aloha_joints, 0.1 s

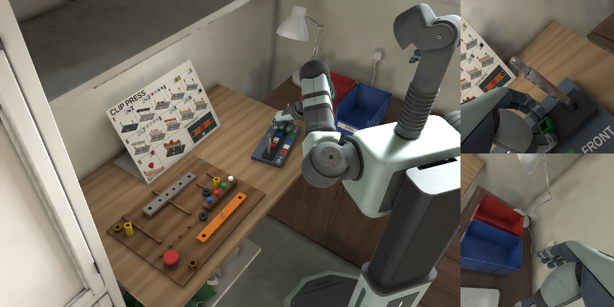R joints 171 67 44 118 79 -12 -45, 428 -350 317, 0 0 -100, 100 0 0, 81, tips 13 -10 103, 18 89 104, 3 90 105, -11 90 102. L joints 114 -15 30 83 57 -6 54, 562 99 43, 6 -2 -100, -63 -78 -2, 27, tips 13 -20 105, 20 -59 105, 5 -59 106, -8 -34 55. Torso joints 755. Base. Camera -575 668 1091, 69 -21 -69, -30 -95 0
[1.994, -0.254, 0.519, 1.448, 0.996, -0.113, 0.951, 0.34, 0.013, -0.020, 0.105, 0.020, -0.059, 0.105, 0.005, -0.059, 0.106, -0.008, -0.034, 0.055, 2.985, 1.173, 0.770, 2.052, 1.379, -0.206, -0.787, 1.00, 0.013, -0.010, 0.103, 0.018, 0.089, 0.104, 0.003, 0.090, 0.105, -0.011, 0.090, 0.102, 0.755, 0.000, 0.000, 0.000]

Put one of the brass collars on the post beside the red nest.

[2.044, -0.245, 0.538, 1.473, 1.005, -0.137, 0.941, 0.34, 0.013, -0.020, 0.105, 0.020, -0.060, 0.105, 0.005, -0.059, 0.106, -0.008, -0.034, 0.056, 2.987, 1.174, 0.770, 2.053, 1.380, -0.206, -0.787, 1.00, 0.013, -0.010, 0.103, 0.018, 0.089, 0.104, 0.003, 0.090, 0.105, -0.011, 0.090, 0.102, 0.755, 0.000, 0.000, 0.000]
